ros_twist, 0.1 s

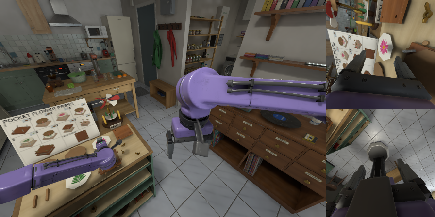R 340 -114 1227, 0 0 -100, 0 -100 0, 94. L 637 303 946, 78 44 -45, -40 -22 -89, 81. Camera 138 -12 1537, 81 -11 -57, -14 -99 0

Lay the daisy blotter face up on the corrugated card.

right_twist: {linear: {x: 0.000, y: 0.000, z: 0.000}, angular: {x: 0.00, y: 0.00, z: 0.00}}
right_gripper: {position: 0.094}
left_twist: {linear: {x: 0.017, y: 0.009, z: -0.014}, angular: {x: -0.05, y: 0.00, z: 0.00}}
left_gripper: {position: 0.081}
